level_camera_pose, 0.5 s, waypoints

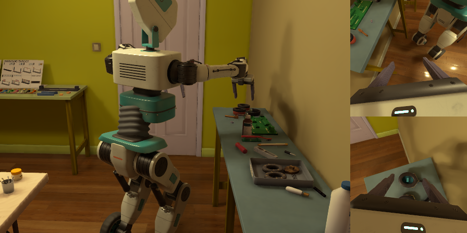R 448 516 2084, 20 91 35, 88 -1 -48, 100. L 5 513 2090, 20 82 -54, -94 0 -33, 100. Base. Camera 608, 0 30 95, 100 -1 0
R612629771520591535588499452100 L501628772520582446406500467100 B500500500

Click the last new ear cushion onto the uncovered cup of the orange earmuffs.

R612619771520591535588499452100
